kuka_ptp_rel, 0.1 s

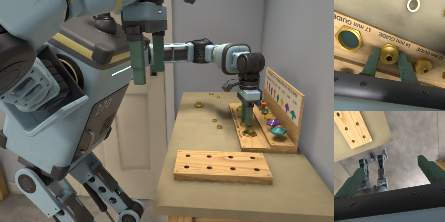R joints 152 59 -80 119 -54 114 -111, 349 -275 301, 1 -1 -100, 0 -100 1, 110. L joints 118 34 -91 90 90 -89 -108, 555 173 36, 0 0 -100, -27 96 1, 38. Torso joints 387. Base. Camera 509 -751 396, -25 91 -33, 97 25 -4

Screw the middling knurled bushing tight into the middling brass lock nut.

L: PTP_REL {A1 0.00, A2 -0.08, A3 0.01, A4 -0.15, A5 -0.01, A6 -0.02, A7 -0.14}
L: GRIP(48.2)
